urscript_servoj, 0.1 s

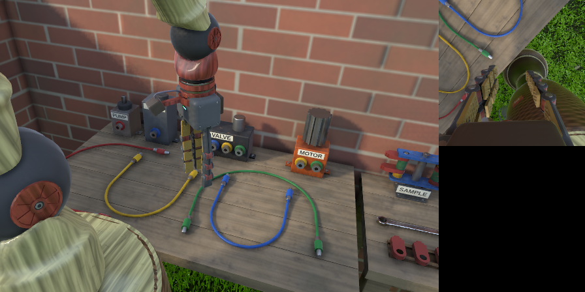R joints 19 -12 28 129 -3 33 27, 345 -115 273, 2 -3 -100, -70 -72 1, 51. Torso joints 352. Base. Camera -181 -309 693, 81 24 -54, 31 -95 4
servoj([0.3327, -0.2086, 0.4857, 2.2551, -0.0451, 0.5820, 0.4744])
rq_move(156)
set_torso([0.352])
set_base([0.000, 0.000, 0.0000])

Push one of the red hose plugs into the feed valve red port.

servoj([0.1448, -0.2020, 0.5264, 2.2756, -0.0371, 0.5131, 0.8319])
rq_move(185)
